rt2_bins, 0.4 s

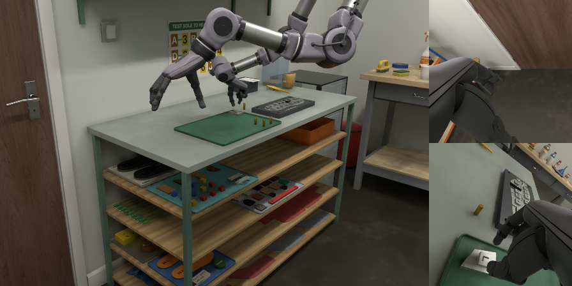R 352 -425 914, -4 -4 -100, -84 -54 6, 14, tips 15 26 124, 22 66 125, 5 43 74, -11 40 66, -27 37 59. L 593 425 1133, 0 0 -100, -100 0 0, 96, tips 15 12 123, 26 -105 124, 5 -106 125, -16 -106 122, -40 -102 103. Base. Camera 551 1392 1389, -5 -94 -35, -100 5 1

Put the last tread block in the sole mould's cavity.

0 128 128 123 128 129 128 219 128 128 128 128 128 128 128 128 128 128 128 128 128 128 128 128 128 128 128 128 128 0 128 128 128 128 128 128 128 128 128 128 128 128 128 128 128 128 128 128
